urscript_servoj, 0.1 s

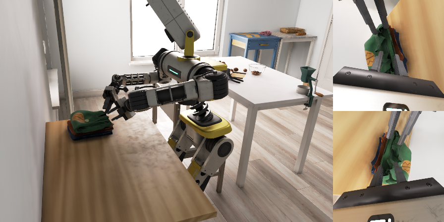R joints -41 44 37 111 -72 64 -160, 322 -364 78, 55 65 -53, 37 38 85, 30. L joints 78 -20 -115 93 -163 63 6, 320 -269 79, 55 -61 -58, -38 43 -82, 30. Torso joints 343. Base. Camera 713 1041 710, -44 -80 -41, -88 47 3
servoj([-0.7155, 0.7669, 0.6464, 1.9339, -1.2491, 1.1195, -2.8007]) # right
rq_move(185) # right
servoj([1.3641, -0.3489, -2.0105, 1.6306, -2.8428, 1.0976, 0.1045]) # left
rq_move(184) # left
set_torso([0.343])
set_base([0.000, 0.000, 0.0000])

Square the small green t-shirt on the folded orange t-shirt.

servoj([-0.6900, 0.7794, 0.6038, 1.9431, -1.2710, 1.0882, -2.7742]) # right
servoj([1.3565, -0.3628, -2.0111, 1.5764, -2.8366, 1.0606, 0.0893]) # left
